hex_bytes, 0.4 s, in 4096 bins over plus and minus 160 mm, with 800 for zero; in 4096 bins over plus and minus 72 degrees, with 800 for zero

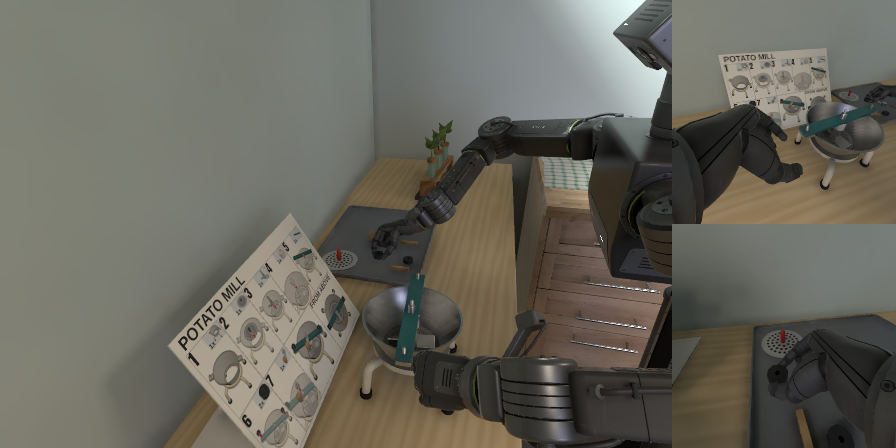R 74 615 964, -49 77 -42, -65 0 76, 12, tips 13 21 104, 13 55 105, 6 38 53, -8 34 48, -18 34 44. L 117 462 413, 22 76 61, 94 0 -34, 23, tips 13 -14 104, 13 -64 105, 5 -36 62, -8 -34 56, -17 -33 50. Base. Camera 1498, -3 47 88, 100 7 0

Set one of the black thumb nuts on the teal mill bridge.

B9A52B7AF8C47FB71CFFF80C80A7FF8008008008008008008008008007FC80C7F5800800800800800800B68800800800800800800800800800800800800800800800800800800
